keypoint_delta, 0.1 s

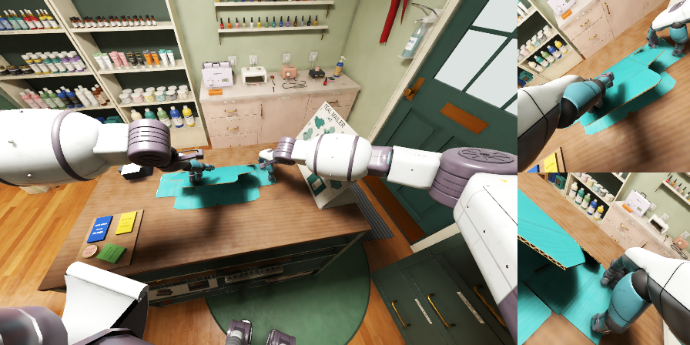R 39 638 570, 0 100 0, -38 0 92, 63, tips 21 16 154, 31 98 154, 5 102 154. L -224 489 354, 5 96 -27, 14 -28 -95, 0, tips 84 -117 98, 33 -100 130, 6 -105 137. Base. Head 14 49. Camera 661, 0 75 66, 100 0 0

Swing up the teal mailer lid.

R502519499502501496498500504t500502500i499502500m501502501 L501501503500500500500500500t500499499i500500500m500500500 B500500500 E499499
